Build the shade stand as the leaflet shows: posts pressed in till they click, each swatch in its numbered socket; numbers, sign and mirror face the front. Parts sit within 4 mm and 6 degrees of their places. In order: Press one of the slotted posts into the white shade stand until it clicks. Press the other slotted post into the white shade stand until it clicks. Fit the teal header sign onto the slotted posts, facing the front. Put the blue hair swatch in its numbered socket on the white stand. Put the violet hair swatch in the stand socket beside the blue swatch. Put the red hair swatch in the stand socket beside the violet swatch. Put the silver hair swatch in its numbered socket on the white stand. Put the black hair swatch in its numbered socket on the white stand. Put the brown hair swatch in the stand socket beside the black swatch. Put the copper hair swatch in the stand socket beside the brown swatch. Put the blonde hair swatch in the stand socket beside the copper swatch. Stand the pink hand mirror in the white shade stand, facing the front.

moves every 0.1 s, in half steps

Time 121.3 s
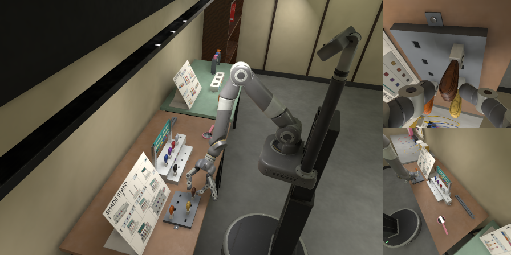C535 R509789513456576451587523457028t500473675i530624657m500525678r470624657e561642566

Rt500504500m500495500
hold
Rm500495500
Rt500504500m500495500
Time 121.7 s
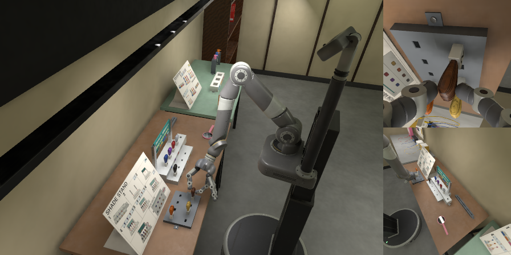C535 R509789513456576452587523457020t500477675i530624657m500520678r470624657e561642566

Rt500504500m500495500
Rm500495500
Rt500502499i500500501m500495498r500499501
Rt500506498i500496504m500489495r500495505
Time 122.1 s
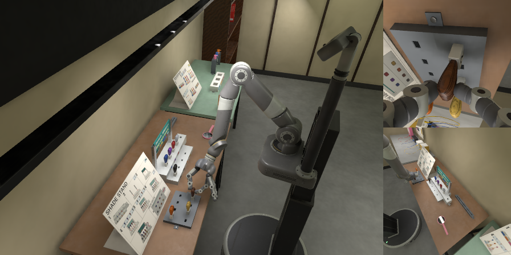C535 R509789513456576451587523457016t500478676i530624657m500517678r470624657e561642566

Rt500510496i500493506m500483492r500493506
Ri500493506m500484493r500493506
R500496500t500511496i500492506m500484493r500492506
R500482500i500492506r500492506
